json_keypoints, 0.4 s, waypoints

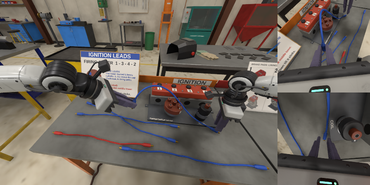R 422 -392 60, -7 -16 -99, 92 -40 0, 26. L 444 33 194, 34 -62 -71, -88 -47 -1, 14. Base. Camera 155 1 505, 76 1 -65, 1 -100 0
{"right": {"points": [430.1, -373.3, 177.8, 400.9, -382.9, 59.6, 442.8, -401.1, 59.5]}, "left": {"points": [403.9, 106.5, 279.6, 429.1, 24.5, 193.9, 459.5, 40.6, 194.3]}, "base": [0.0, 0.0, 0.000]}

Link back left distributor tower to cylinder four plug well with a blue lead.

{"right": {"points": [430.8, -373.0, 175.1, 401.1, -383.6, 57.1, 443.0, -401.7, 57.0]}, "left": {"points": [403.7, 106.8, 279.6, 435.1, 27.9, 194.2, 453.2, 37.5, 194.4]}}
